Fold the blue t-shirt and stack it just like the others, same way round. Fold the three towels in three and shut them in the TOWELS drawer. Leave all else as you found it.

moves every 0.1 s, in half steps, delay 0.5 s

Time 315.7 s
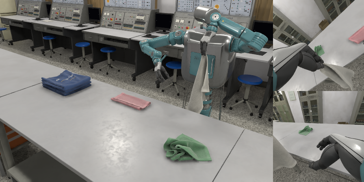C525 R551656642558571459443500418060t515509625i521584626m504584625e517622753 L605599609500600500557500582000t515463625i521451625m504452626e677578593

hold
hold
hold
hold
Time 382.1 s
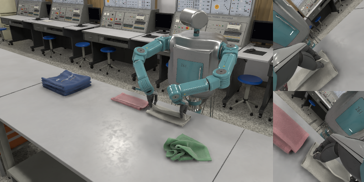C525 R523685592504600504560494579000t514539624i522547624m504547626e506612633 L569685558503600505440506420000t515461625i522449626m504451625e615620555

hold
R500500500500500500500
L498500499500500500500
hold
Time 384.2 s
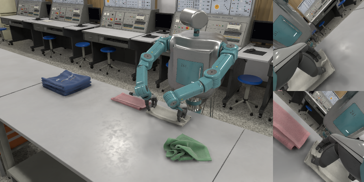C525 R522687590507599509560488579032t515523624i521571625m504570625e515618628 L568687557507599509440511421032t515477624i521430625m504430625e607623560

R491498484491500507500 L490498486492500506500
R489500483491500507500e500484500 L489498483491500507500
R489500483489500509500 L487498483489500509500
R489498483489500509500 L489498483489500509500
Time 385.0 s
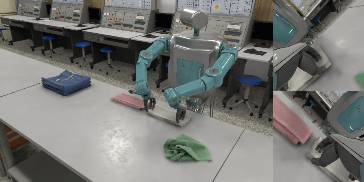C525 R518687584497600497560504580030t515524624i521569625m504569625e512614628 L564686551497600497440496420030t515476625i521430625m504430625e610620558

R501470503489502509500 L503470503491500507500
R506460508489500509500 L506458506489500507500
R509452511489500507500 L509450511489500509500
R509450516492500506500e475450523 L510450514491500507500
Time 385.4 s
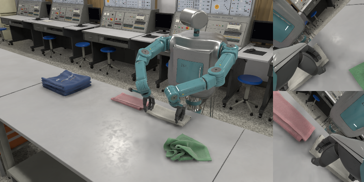C525 R517685582492599490559513580030t515524624i521569625m504569625e509610630 L562685549492599489440487421030t515476625i521430625m504430625e613617555

R511454517492500506500e480452521 L512454515494498506500
R513458517494500506500e481462523 L513458517494498504500
R512460519494500504500e481470525 L514462520494500504500
R512462521495500502500e484472522 L512464521494502504500
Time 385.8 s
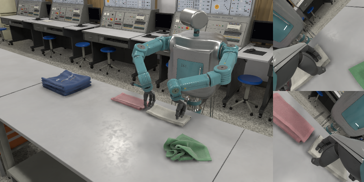C525 R518675584486597480558524577030t515524624i521569625m504569625e502602636 L563675550485597481441476423030t515476625i521430625m504430625e620612551

R514464522497500503500e488468521 L514466522495500502500
R514468520497500503500 L514466520497500503500
R512472519497500503500 L513470517497500503500
R509482511 L509482511
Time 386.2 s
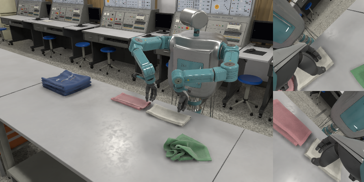C525 R520667587482595476557530576030t515524624i521569625m504569625e497593641 L566667553482595476443470424030t515476625i521430625m504430625e626607547

hold
hold
hold
B499503500
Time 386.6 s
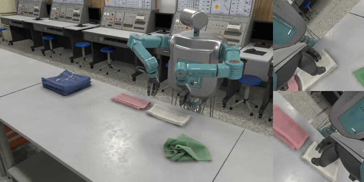C525 R523660591479594473556534575030t515524624i521569625m504569625e495587645 L569659558479594473443466425030t515476625i521430625m504430625e630603546

B498511500
B498523500
B497536499
B496546499
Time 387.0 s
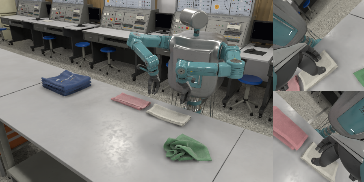C525 R523659591480594473556534575030t515524624i521569625m504569625e495587645 L569659558479594473443466425030t515476625i521430625m504430625e631603546

B495553499
B494558499
B494562499
B494563499
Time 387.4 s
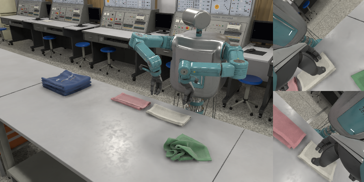C525 R531659587480594473557534575030t515524624i521569625m504569625e503587640 L577659553480594473443466425030t515476625i521430625m504430625e639603541

B494560499
B495555499
B495548499
R497500501 B496540499
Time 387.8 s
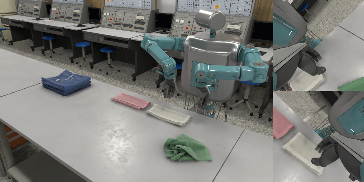C525 R553659574480594473557534575030t515524624i521569625m504569625e525587627 L599659540479594473443466425030t515476625i521430625m504430625e660603528

B497530499
B498518499
hold
hold
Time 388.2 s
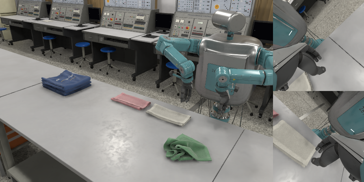C525 R574659561479594473557534575030t515524624i521569625m504569625e547587615 L620659527479594473443466425030t515476625i521430625m504430625e682603515

hold
hold
hold
hold
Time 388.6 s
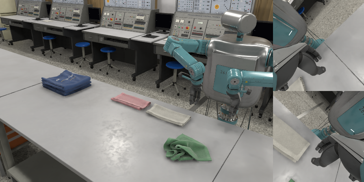C525 R582659557479594473557534575030t515524624i521569625m504569625e555587610 L627659522479594473443466425030t515476625i521430625m504430625e689603510

hold
hold
Re492524504
Re488546504
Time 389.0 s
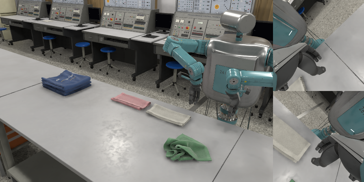C525 R581659557479594473557534575030t515524624i521569625m504569625e554587611 L627659523479594473443466425030t515476625i521430625m504430625e689603510

Re488556504
Re490560505
Re495560502
Re500558500
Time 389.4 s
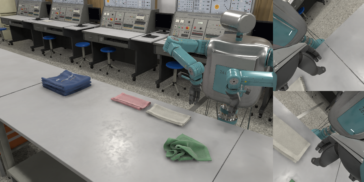C525 R582659557479594473557534575030t515524624i521569625m504569625e554588611 L627659523479594473443466425030t515476625i521430625m504430625e689603510

R500500500500502500500t500494500i500506500m500506500e502546501 L500500500500498500500t500505500i500495500m500495501
R501500498501506498500t500489500i500512500m500512500e503528499 L501500496502494501500t500511500i500489500m500489501
R499498496501510498500t500485500i500515500m500515500e501508498 L500498494503492499500t500515500i500485500m500485500
R498498495501512498500 L500498494503490499500
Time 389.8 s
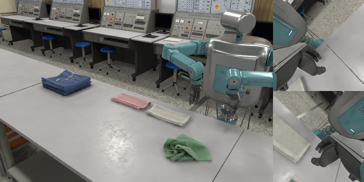C525 R582659557479594473557534575030t515524624i521569625m504569625e551601612 L627659523479594473443466425030t515476625i521430625m504430625e689603510

R498498495501512498500 L499498496503490499500
R499498496501512498500 L502498494503488499500
R499498496503512497500 L502500494503488499500
R499498496503512497500 L500500494502488501500
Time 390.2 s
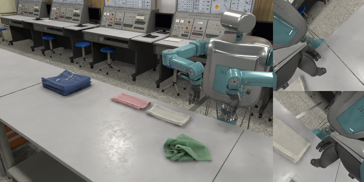C525 R581659556479594474560533573050t515515624i521580625m504580625e552607612 L627659522480594473445467423049t515485625i521421625m504421626e689603510

R498498495501514498500 L499498491502488501500
R498498495501516498500 L501498492503486499500
R498498495501516496500 L501498492503486499500
R498500495501516496500 L499498491503486499500
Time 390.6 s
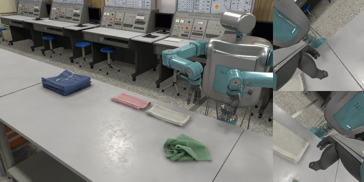C525 R581659555479595478568530567061t515508624i521585625m504585625e552607612 L628659521483595474452469418061t515491625i521415625m504415625e690603510

R498500493503518497500 L499500489504484499500
R496498492503520497500 L499500489504484499500
R496498492502520494500 L498500489504482499500
R496500492502520494500 L497498490505482498500
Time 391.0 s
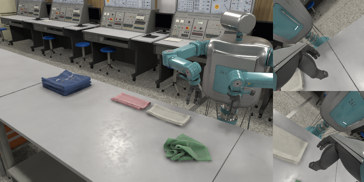C525 R581658554478596481576528559062t515508624i521585625m504585625e552608612 L628658519487596474461471413061t515491625i521415625m504415625e690604510

R496500492504522495500 L498498489505480498500
R495498490503524497500 L496498486503480499500
R495498490501524496500 L496500486504478499500
R495500490502526494500 L494500487505476498500
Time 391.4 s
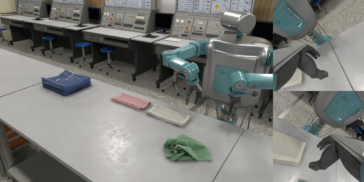C525 R580658553479597486585525547062t515508624i521585625m504585625e552608612 L627658517490597476472474408061t515491625i521415625m504415625e691604510

R493500491504528493500 L493500485505476498500e497496501
R491500489503528492500 L493498485504476499500
R491500489501528492500 L493498485506474500500
R493500489499530491500 L491500484506472500500
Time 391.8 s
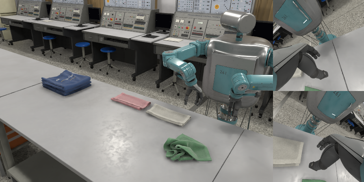C525 R579658552480598491591522534062t515508624i521585625m504585625e552609612 L627658514495597478484477404061t515491625i521415625m504415625e691605509

R491500489499532491500 L487500483508472501500
R489502488497532490500 L487500483509472503500
R487502487498532489500 L488502481509472503500
R490504486498532489500 L486504478509470505500
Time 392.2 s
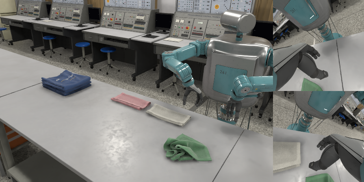C525 R578658550484599497598516515062t515508624i521585625m504585625e552610613 L626658511500598481502481402061t515491625i521415625m504415625e691605510

R488504485498534489500 L483504477509470505500
R488504485496536488500 L483504477511468506500
R488506485496536488500 L481504476511468506500
R486506485498536489500 L481504476511468506500e500504500
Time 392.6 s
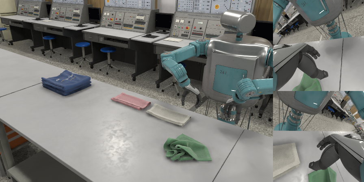C525 R576658547491600499599509491062t515508624i521585625m504585625e550612616 L623658508502599488523488403061t515491625i521415625m504415625e691607510

R488506485498536489500 L481504476511470506500
R488506485496536488500 L481506476511468506500
R488506485493538489500 L480506478511468506500
R486506485493538491500e487506531 L480506478508468507500
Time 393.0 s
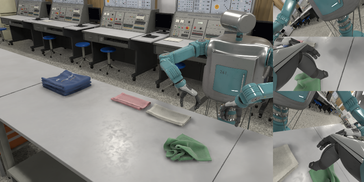C525 R574659544500600497594500466062t515508624i521585625m504585625e548615620 L619659503500600496545496411061t515491625i521415625m504415625e691609510

R489506483492536493500 L480506478507468509500
R491508484491536495500 L479506480507468509500
R491510484489538494500 L478508484505468510500
R491508484489538494500 L477506486505468510500
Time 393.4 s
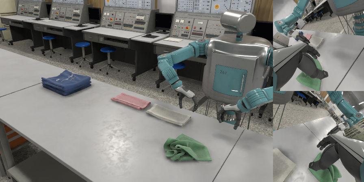C525 R571661540508599493579490439062t515508624i521585625m504585625e546618625 L614660498495600505567507426061t515491625i521415625m504415625e691611510

R491508484491536495500 L479508487505468510500
R491510482491534495500 L477508486502468511500e522506497
R491510482489534494500 L477510488502470511500
R493510485491534495500 L479510488505470510500
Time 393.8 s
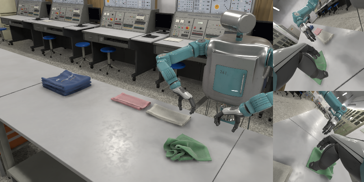C525 R569662537509599485561483423062t515508624i521585625m504585625e544620631 L610661495488599507580514442061t515491625i521415625m504415625e694614510

R494508485491534495500 L478510490506470508500
R494508485491532495500e500506506 L481508489503472510500
R494508487493532496500 L480508491503474510500
R496508486492530499500 L482508492503474510500
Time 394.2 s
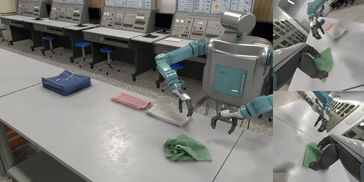C525 R567664532508597476539475411062t515508624i521585625m504585625e543621635 L605663492479598506590522462061t515491625i521415625m504415625e698616510

R496508486491530501500 L482508492501474509500
R496508488491528501500 L484510492499476508500
R496506488493528502500 L486508493497478508500
R496508488493526502500 L486508493497478508500e501482496
